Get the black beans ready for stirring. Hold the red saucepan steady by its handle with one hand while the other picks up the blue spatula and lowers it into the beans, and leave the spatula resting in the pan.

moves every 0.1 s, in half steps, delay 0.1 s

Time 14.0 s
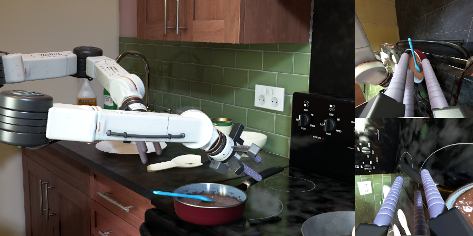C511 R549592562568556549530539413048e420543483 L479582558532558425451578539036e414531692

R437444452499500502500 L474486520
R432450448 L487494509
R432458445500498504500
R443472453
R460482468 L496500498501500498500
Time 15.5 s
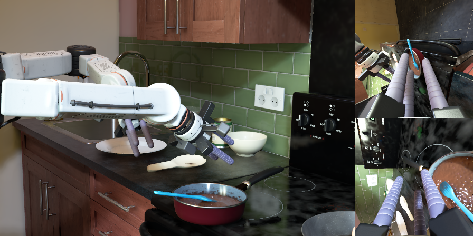C511 R530579546566557549530539413048e409531457 L476580561533558425452578539036e410530695

hold
hold
hold
hold
R498498499
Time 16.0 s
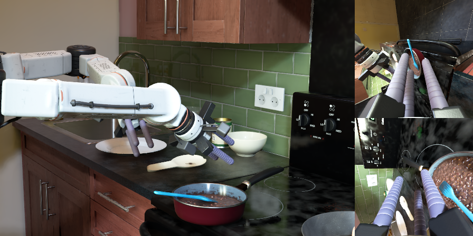C511 R530580546566557549530539413048e409531457 L476580561533558425452578539036e410530695

hold
hold
hold
R496498500
hold
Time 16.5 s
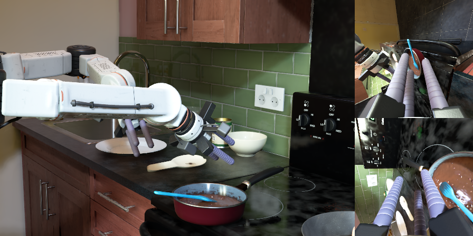C511 R531580546566557549530539413048e409531457 L476580561533558425452578539036e410530695

hold
hold
hold
hold
hold
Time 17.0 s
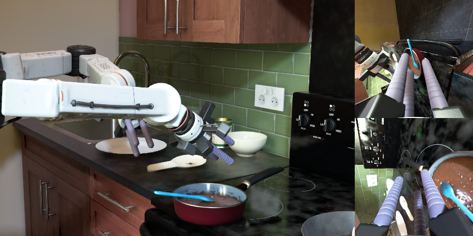C511 R530580546566557549530539413048e409531457 L476580561533558425452578539036e410530695

hold
hold
hold
hold
hold
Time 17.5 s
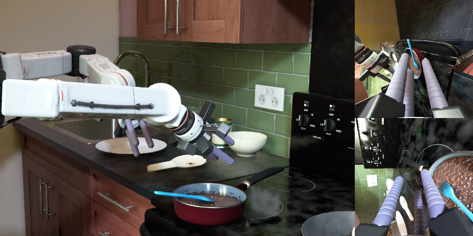C511 R530580546566557549530539413048e409531457 L476580561533558425452578539036e410530695

done
